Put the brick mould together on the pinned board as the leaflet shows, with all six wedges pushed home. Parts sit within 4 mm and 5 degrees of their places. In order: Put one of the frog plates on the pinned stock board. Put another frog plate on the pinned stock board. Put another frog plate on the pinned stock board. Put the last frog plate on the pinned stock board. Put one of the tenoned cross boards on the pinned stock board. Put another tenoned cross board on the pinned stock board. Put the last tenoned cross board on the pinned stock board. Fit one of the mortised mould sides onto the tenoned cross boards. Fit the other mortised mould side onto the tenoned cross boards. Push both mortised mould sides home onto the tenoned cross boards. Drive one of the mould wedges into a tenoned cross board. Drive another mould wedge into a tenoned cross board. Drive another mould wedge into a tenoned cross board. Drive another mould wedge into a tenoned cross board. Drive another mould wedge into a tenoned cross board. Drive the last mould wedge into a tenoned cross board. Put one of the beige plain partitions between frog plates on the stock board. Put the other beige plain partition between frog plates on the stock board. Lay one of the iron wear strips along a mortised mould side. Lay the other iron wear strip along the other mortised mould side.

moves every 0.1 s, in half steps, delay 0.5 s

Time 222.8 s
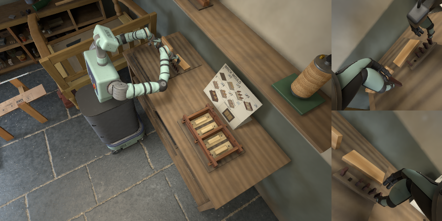C560 R521818553499600499595501531031t513518604i518561605m503561605e491790473 L480805586501600500408501460005t512472604i517449606m504459604e402799607

hold
hold
hold
hold
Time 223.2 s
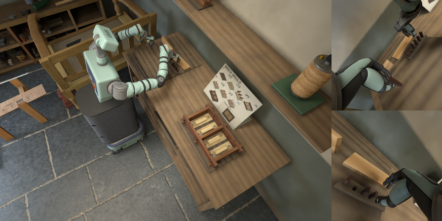C560 R522823558500600499596500528031t513518604i518561605m503561605e488791478 L469804591501600500405501469005t512472604i517449606m504459604e391800611

R499498496
R500498494 L500496494
hold
L501498496
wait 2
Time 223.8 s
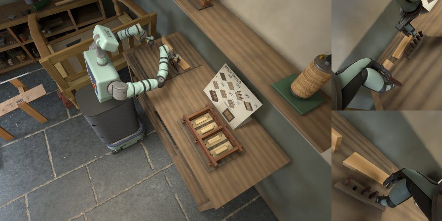C560 R522823558501600499596500528031t513518604i518561605m503561605e488791477 L469804591500600500405500469005t512472604i517449606m504459604e391800611

R499514496501500502500
R499532496
R499534496
R499526496
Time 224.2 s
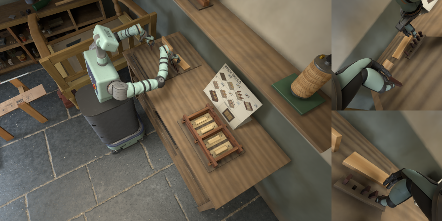C560 R522824557501600499596500528031t513518604i518561605m503561605e488791477 L470804590500600500405500469005t512472604i517449606m504459604e391800611

R499514496
hold
hold
hold
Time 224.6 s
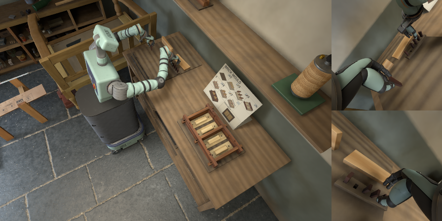C560 R522828557500600500596501528031t513518604i518561605m503561605e488793477 L470804590500600500405500469005t512472604i517449606m504459604e391800611

Rt500504500i500495500m500495500
hold
Ri500495500m500495500
Rt500503500i500495500m500495500
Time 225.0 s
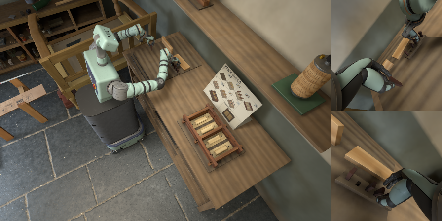C560 R522831557500600500596500528031t513518604i518561605m503561605e487794476 L470804590500600500405500469005t512472604i517449606m504459604e391800611

Rt500503500i500495500m500495500
Rt500503500i500495500m500495500
Rt500503500i500495500m500494500
Rt500503500i500495500m500495500
Rt500504500i500495500m500494500
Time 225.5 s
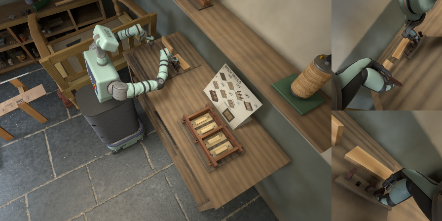C560 R522831557500600500596500528021t513522604i518555605m503556605e488794476 L470804590500600500405500469005t512472604i517449606m504459604e391800611

Rt500499500i500499500m500494500
Rm500494500
Rt500504499i499496498m500500499
Rt501509498i499493498m501500498
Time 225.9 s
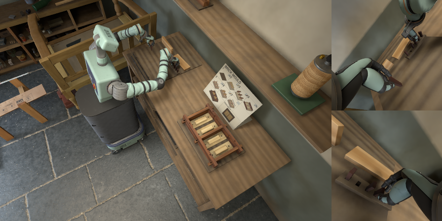C560 R522831557500600500596500528013t513524604i518550606m503549606e488794476 L470804590500600500405500469005t512472604i517449606m504459604e391800611

hold
hold
Rt501506499i500493498
hold
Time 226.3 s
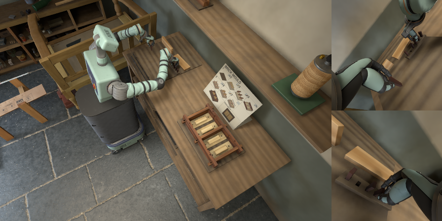C560 R522831557500600500596500528010t513523604i518549606m503543605e488794476 L470804590500600500405500469005t512472604i517449606m504459604e391800611

hold
R497464497 L515498514499484503500
R497426497 L533500533497466503500
R495400493500496500500 L546500545499450503500e545484488
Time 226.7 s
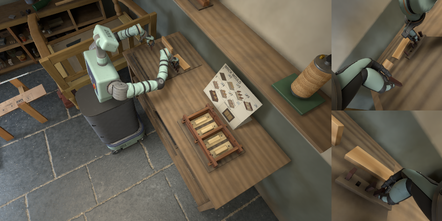C560 R522831557500600500596500528008t512526604i518549606m504544604e488794476 L470804590500600500405500469005t512472604i517449606m504459604e391800611

R486392486502490499500 L553502553499440503500e555482483
R456420460503472497500 L559504558499438504500
R428458434505452496500e531518415 L556504557499438504500
R422484428505448496500 L549500548499444503500
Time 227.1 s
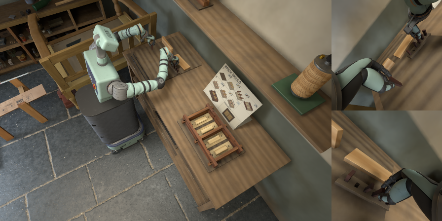C560 R522824557500600500596500528008t512525605i518548606m504544604e488792477 L473805594499600498410498457005t512472604i517449606m504459604e394798611

R429494436503454497500 L542500542501452502500
R443498452501462497500 L533500535503462501500
R456500467500472500500 L524500526502472499500
R474500481500484500500 L511498513500484500500
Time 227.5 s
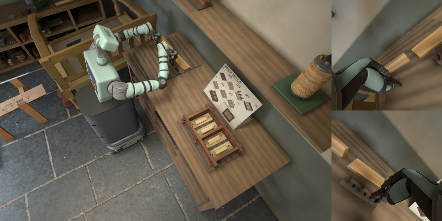C560 R513807550502600503588497547008t512525605i518548606m504544604e494789466 L485807607496600495438494422005t512472604i517449606m504459604e407792607

hold
hold
L496498499501500497500
hold
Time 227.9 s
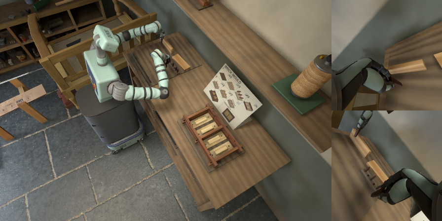C560 R501807539504600506571493570008t512525605i518548606m504544604e496794453 L493807615495600494464492407005t512472604i517449606m504459604e416787601

hold
hold
hold
hold
